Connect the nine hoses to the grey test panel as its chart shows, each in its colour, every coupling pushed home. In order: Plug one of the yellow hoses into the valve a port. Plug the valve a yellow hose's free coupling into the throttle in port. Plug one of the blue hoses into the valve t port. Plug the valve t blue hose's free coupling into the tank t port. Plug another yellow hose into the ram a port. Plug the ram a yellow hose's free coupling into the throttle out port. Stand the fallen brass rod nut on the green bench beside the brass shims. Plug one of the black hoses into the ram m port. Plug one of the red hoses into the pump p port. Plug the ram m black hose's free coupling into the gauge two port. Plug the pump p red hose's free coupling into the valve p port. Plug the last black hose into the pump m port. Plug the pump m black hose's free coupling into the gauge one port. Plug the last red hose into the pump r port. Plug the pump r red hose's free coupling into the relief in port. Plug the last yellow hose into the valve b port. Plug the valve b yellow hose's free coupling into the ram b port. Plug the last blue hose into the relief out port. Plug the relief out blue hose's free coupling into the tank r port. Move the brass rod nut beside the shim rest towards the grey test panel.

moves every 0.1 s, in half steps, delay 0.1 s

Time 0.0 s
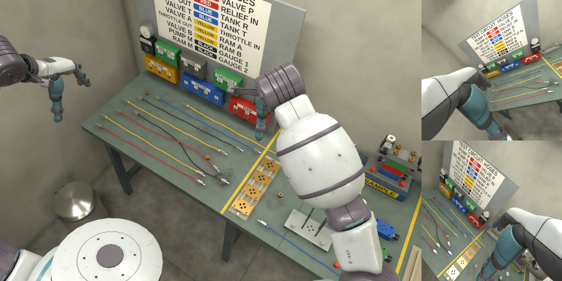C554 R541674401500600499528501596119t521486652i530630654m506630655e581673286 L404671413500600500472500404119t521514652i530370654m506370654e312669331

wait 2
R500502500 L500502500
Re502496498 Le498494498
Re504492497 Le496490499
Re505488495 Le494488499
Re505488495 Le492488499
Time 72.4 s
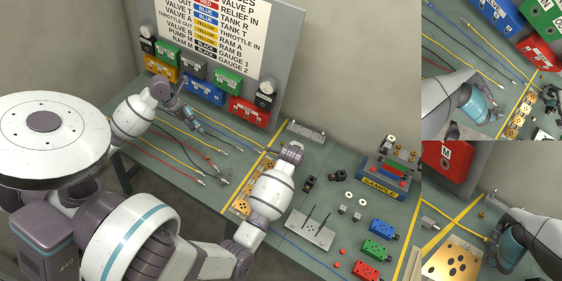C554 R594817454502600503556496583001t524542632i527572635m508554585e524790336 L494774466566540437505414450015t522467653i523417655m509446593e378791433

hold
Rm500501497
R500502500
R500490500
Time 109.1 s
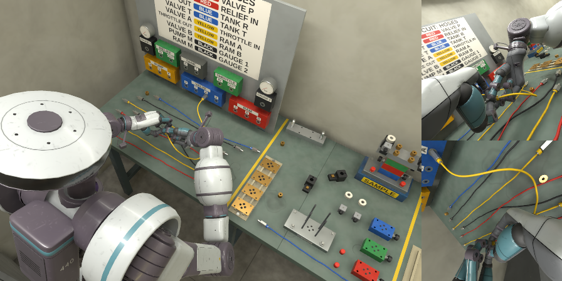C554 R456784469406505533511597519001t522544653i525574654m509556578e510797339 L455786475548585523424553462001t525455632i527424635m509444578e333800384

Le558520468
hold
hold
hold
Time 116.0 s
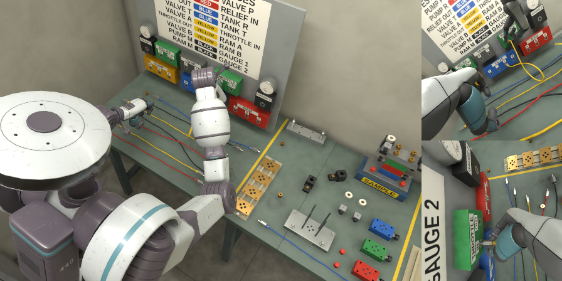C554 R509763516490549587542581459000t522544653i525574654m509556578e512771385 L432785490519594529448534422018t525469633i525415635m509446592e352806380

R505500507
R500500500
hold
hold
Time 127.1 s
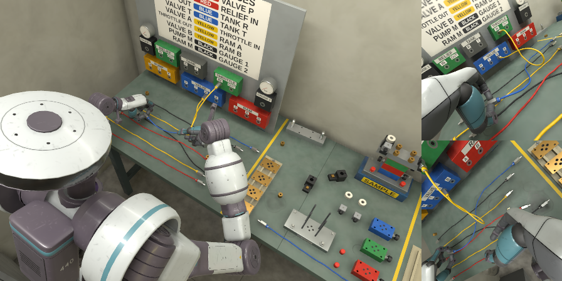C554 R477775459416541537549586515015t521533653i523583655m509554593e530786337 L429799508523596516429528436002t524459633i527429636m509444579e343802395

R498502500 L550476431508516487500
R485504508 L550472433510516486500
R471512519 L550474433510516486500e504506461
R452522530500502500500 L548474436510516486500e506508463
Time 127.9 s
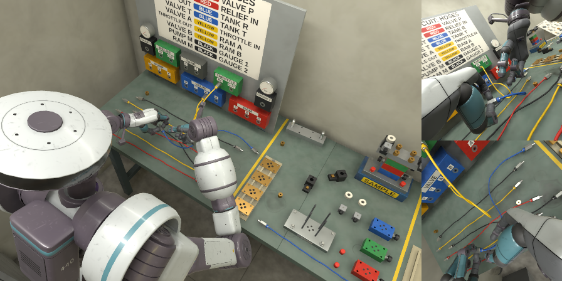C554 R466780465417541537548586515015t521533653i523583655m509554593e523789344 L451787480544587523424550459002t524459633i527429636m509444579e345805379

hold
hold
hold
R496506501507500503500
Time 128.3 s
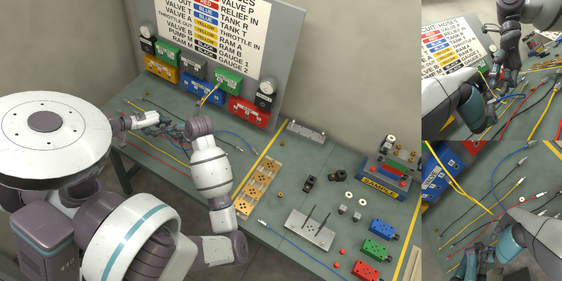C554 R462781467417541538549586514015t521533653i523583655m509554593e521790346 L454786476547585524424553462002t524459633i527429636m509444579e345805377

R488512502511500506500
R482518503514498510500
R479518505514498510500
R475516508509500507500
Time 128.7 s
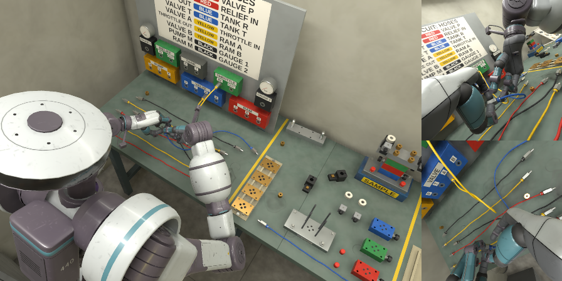C554 R460784468414533540544587521015t521533653i523583655m509554593e519792342 L454786476547585523424553462002t524459633i527429636m509444579e345805378

R475512510
R483506507
hold
R500500500
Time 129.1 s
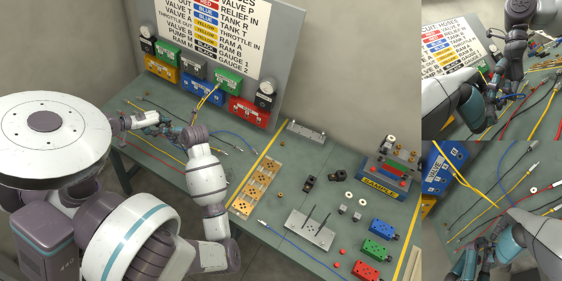C554 R455785470414531541542588523015t521533653i523583655m509554593e515795340 L454786476547585523424553462002t524459633i527429636m509444579e345805378

hold
Rt500501500i500498500
Rt500504500i501495500
hold
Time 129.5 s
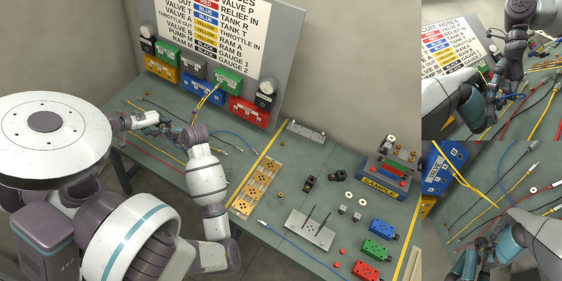C554 R455785470414531541542588523014t521534653i523582655m509554593e515795340 L454786476547585523424553462002t524459633i527429636m509444579e345805378

Rt500504500i501495500
Rt500504500i500495500
Rt500504500i500495500
Rt500504500i501495500
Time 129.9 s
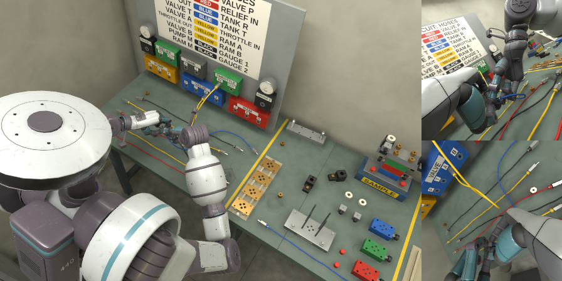C554 R455785470414531541542588523006t522539653i524576655m509554593e515795340 L454786476547585523424553462002t524459633i527429636m509444579e345805378

Rt500504500i501495500
Rt499500500i500499500
Rt500508498i501491497m500500498
Rt502517494i503483493m500499496
Rt502523492i504477491
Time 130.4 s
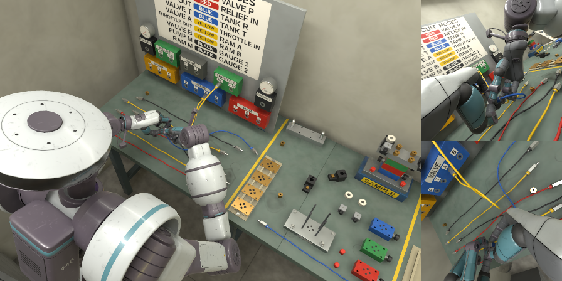C554 R455785470414531541542588523002t521541653i524573655m509554592e515795340 L454786476547585523424553462002t524459633i527429636m509444579e345805378

Rm500500496 L500500500
Rt502522492m500500496
Rm500500496
Rm500500496
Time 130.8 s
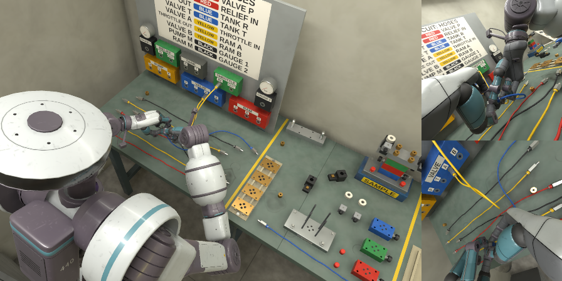C554 R455785470414531541542588523000t521542653i524572655m509554586e515795340 L454786476547585524424553462002t524459633i527429636m509444579e345805378

hold
Rm500500496 Lt501492497i502509496m500500499
Lt500497499i500503499m500500499
Rm500501497 L500500500500502500500t500501500i500499500m500500501
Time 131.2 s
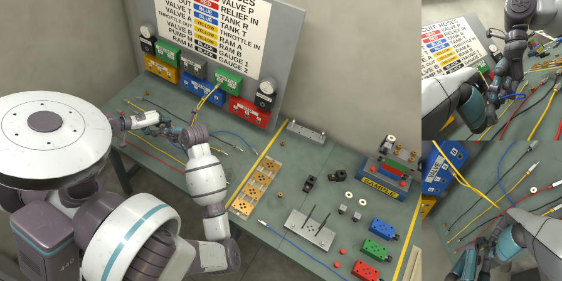C554 R455785470414531541542588523000t521543653i524572655m509554582e515795340 L454786476547585524424553462002t524459633i527429636m509444579e345805378

Lm500500501
L500500500500500500500t500501500i500499500
Rt503521493i504477491m500501499 Lt500501500i500499500
Lt500503500i499497500
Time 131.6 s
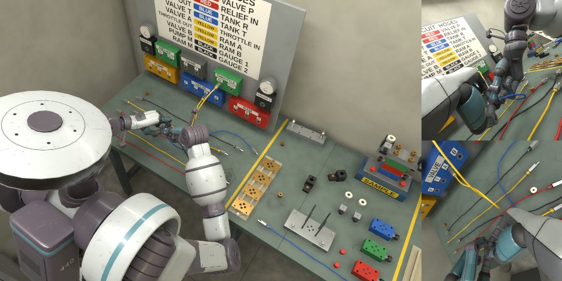C554 R455786470414531541542588523001t521543653i524573655m509555580e515795340 L454786476547585523424553463004t524460633i527428636m509444580e344805378

Lt501507500i499491499m500501504
L498500502t501511501i499488499m500501508
L489494518t500509500i499490499m500502509
L477482534t500504500m500500507
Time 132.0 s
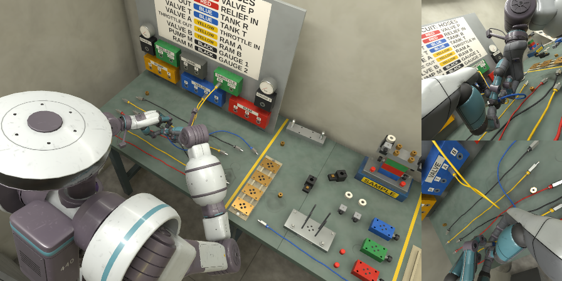C554 R455785470414531541542588523001t521543653i524572655m509556579e515795340 L454786476547585523424553463014t524467634i526420636m509445584e344805378

L465464548t500499500m500500505e484488549
L456450552t500498500e483486557
L447442549498492502500m500500502
L446446539497484505500
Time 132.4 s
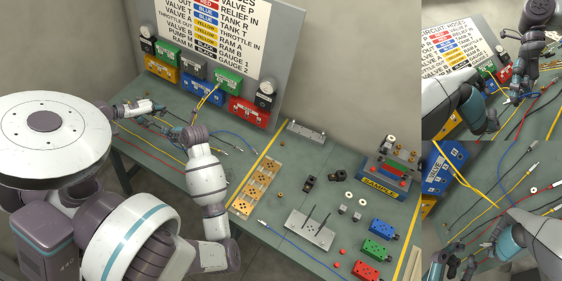C554 R455785470414531541542588524001t521543653i524572655m509556579e515794340 L447778485548585523424553463019t524470634i525414635m509446592e341802388

R496500503501508504500 L456468519497474505500
R495504507499516508500 L467498499495468505500
R489506510498524511500 L474516488495464507500
R488504514496532513500e460518490 L475516486495464507500
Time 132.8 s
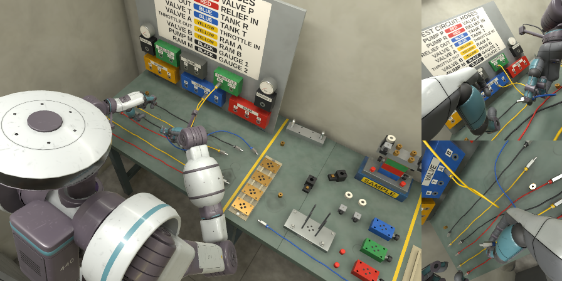C554 R455786471415528545541589521001t521543653i524572655m509556579e512796339 L437772490541587528430549448019t524469634i525414635m509446592e341802388

R486508514496536515500e478510489 L475518486495464507500e532514444
R486508516497536517500e480510491 L478518487495466507500e510506460
R486510516497536517500e458518493 L482514491497472507500e498502476
R482508517497536517500 L487508494499482504500e498500486
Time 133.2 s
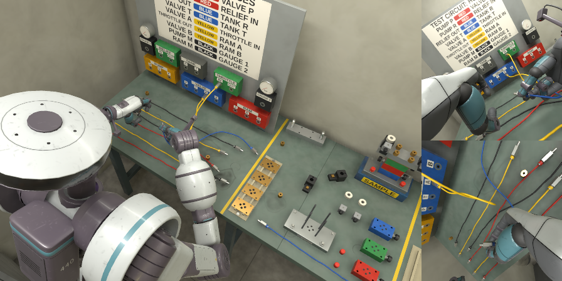C554 R452787475428520566533594507001t521543653i524572655m509556579e506799337 L431776487528590534445543428019t524469634i525414635m509446592e347805377

R482506517496536515500 L493504497498490502500e499500494
R485508519496536515500
R490508524496536515500
R495506533497536517500
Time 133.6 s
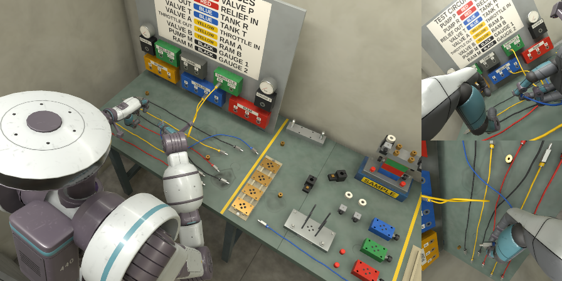C554 R450789480446515583523597497001t521543653i524572655m509556579e491804336 L429777486524591535450542425019t524469634i525414635m509446592e346805376

R511504553496536515500e433502535 L500500500
R528504572496534515500e468490554
R544502586498528512500e511478569
R555500590497520509500e530472574
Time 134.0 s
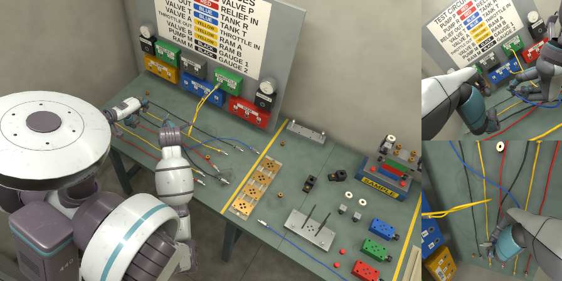C554 R454790493466513593510599490001t521543653i524572655m509556579e479804343 L429776486524591535449542425019t524469634i525414635m509446592e346805376

R561500589497516507500e520470574
R559500588499514504500e503472570
R554504583499512504500e504472564
R551508575498508502500e513470559
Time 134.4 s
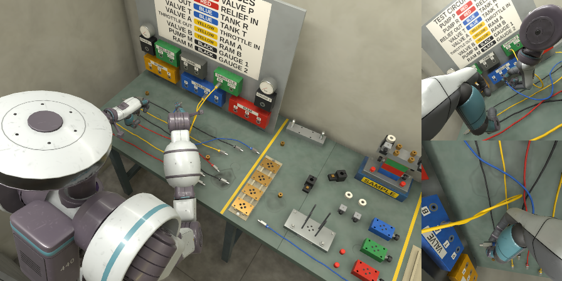C554 R467790512477513596504599488001t521543653i524572655m509556579e482798358 L430777486524591535449542425019t524469634i525414635m509446592e346805376

R550508569500506502500e524468551
R544510562e530468546
R537510551e530472538
R528508538e529476530
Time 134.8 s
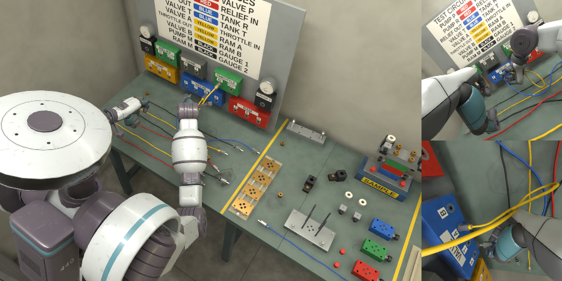C554 R476792527480512597501599488001t521543653i524572655m509556579e486792370 L430777486524591535449542425019t524469634i525414635m509446592e346805376

R518504521e519486517
R507500507e507494507
hold
hold
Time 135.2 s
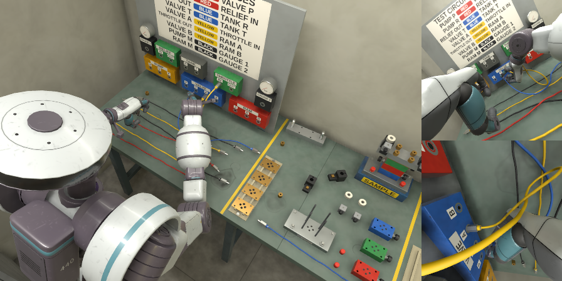C554 R479793531480513597502599487001t521543653i524572655m509556579e490788374 L429777486524591535449542425019t524469634i525414635m509446592e346805376

hold
hold
hold
R500498500495500495500
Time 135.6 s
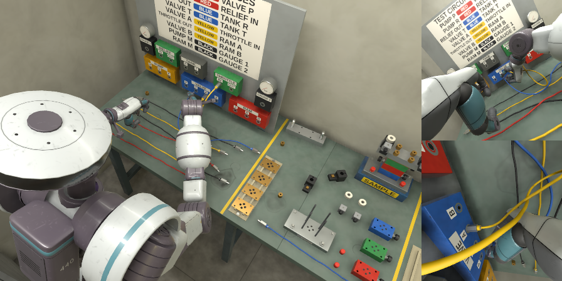C554 R479793531480513597502599487001t521543653i524572655m509556579e490788374 L429777486524591535449542425019t524469634i525414635m509446592e346805376

R500498500492500489500
R500496500492500487500e494490515
R500498500490502485500
R500494502489502483500
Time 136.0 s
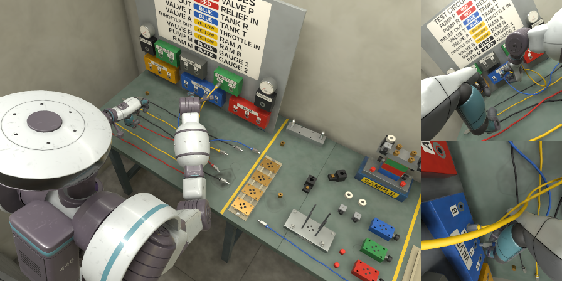C554 R479793531481519596509598482001t521543653i524572655m509556579e490787376 L429777486524591535449542425019t524469634i525414635m509446592e346805376

R498496500487500484500
R498496500487500484500
R498496502489500483500
R500496500490500487500
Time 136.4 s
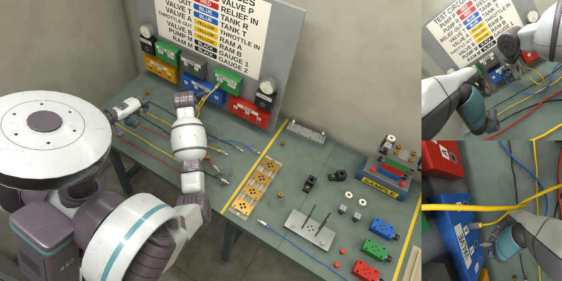C554 R479793531485529594521594474001t521543653i524572655m509556579e489784380 L429777486524591535449542425019t524469634i525414635m509446592e346805376

R500500500492500491500
R500498500495502495500
hold
hold
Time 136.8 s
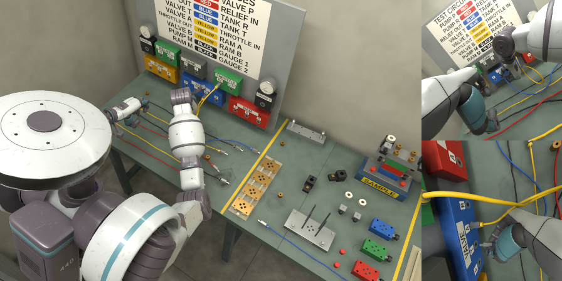C554 R479793531487534593527592470001t521543653i524572655m509556579e490782383 L429777486524591535449542425019t524469634i525414635m509446592e346805376

hold
hold
R502500502
R503500506
R505498507e491498508
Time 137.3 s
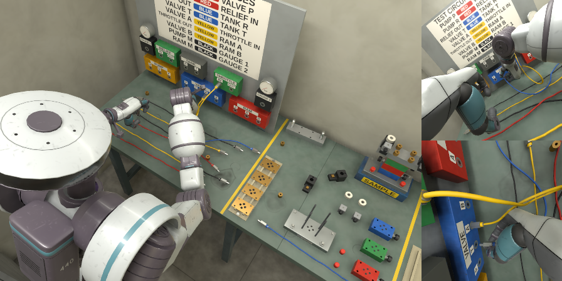C554 R479793531487534593526592470001t521543653i524572655m509556579e489782383 L429777486524591535449542425019t524469634i525414635m509446592e346805376

R506498509500502500500
R506502509498502500500
R506500509
R507500507
